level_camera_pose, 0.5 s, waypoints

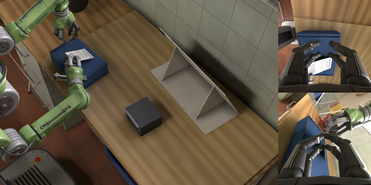R -311 1164 1008, -26 12 96, 37 -90 22, 0, tips 18 -7 146, 18 6 146, -18 8 146, -18 -6 146. L -338 1160 1144, 0 100 0, 73 0 68, 20, tips 19 18 147, 18 -18 146, -18 -17 146, -18 18 147. Base. Camera 1298, 0 82 58, 100 0 0
R422791502474512596537410522000t500500500i500500500m500500500r500500500 L416790536500600500573500568020t500500500i500500500m500500500r500500500 B500500500

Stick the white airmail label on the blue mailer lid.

R423793503468530590561434544000t500502499i500496499m500496499r500504499 L423793528501600500573500568021 B500499500
